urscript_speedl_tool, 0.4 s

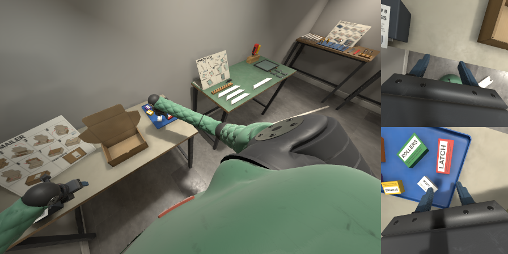R -215 765 708, 11 97 22, 90 0 -43, 55. L -565 699 148, -22 93 30, 80 0 60, 70. Base. Camera 844, 0 79 62, 100 -1 0

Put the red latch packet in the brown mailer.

speedl(in_tool([0.145, 0.023, 0.073, -0.19, 0.02, 0.71]), a=5) # right
rq_move(127) # right
speedl(in_tool([0.000, 0.000, 0.000, 0.00, 0.00, 0.00]), a=5) # left
rq_move(93) # left
set_base([0.000, 0.000, 0.000])
